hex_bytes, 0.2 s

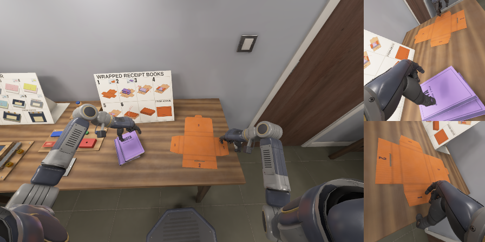R 252 628 347, 7 100 -6, -75 9 66, 42, tips 16 9 117, 15 88 122, 6 43 74, -10 40 66, -21 38 60. L -266 583 387, 3 100 -5, -86 0 -51, 55, tips 15 2 124, 15 -91 126, 6 -44 74, -10 -40 66, -21 -39 59. Base. Head -4 50. Camera 651, 0 77 64, 100 0 0

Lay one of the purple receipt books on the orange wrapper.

86B8767457D87F980078A80C7FC80C7FC81E7FC8008008008008008008008008007B781580180982A8007F08017DC7F1800800800800800800800800800800800800800800800800800
